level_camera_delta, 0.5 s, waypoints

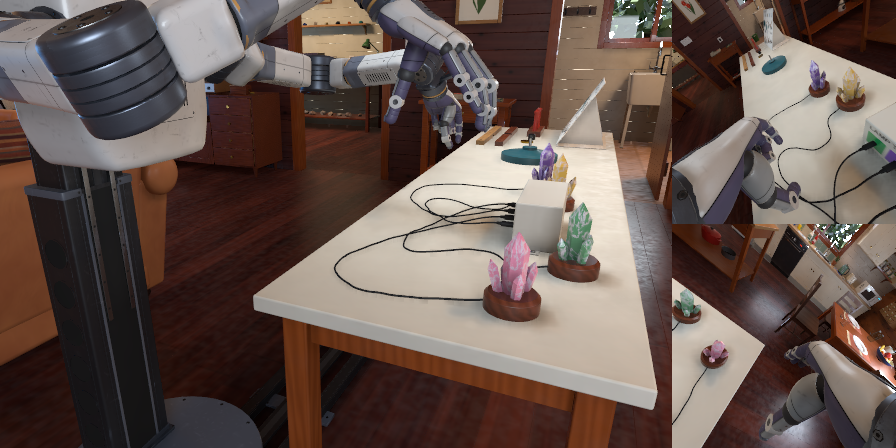R 123 78 625, 0 100 0, 90 0 -44, 96, tips 15 -12 123, 21 106 124, 4 106 125, -13 107 122, -28 104 102. L 288 215 1220, 16 98 -8, -46 0 -89, 41, tips 15 -8 118, 15 -85 118, 6 -44 74, -10 -40 66, -21 -39 60. Base. Camera 396, 0 33 94, 100 1 0

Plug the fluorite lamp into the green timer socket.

done
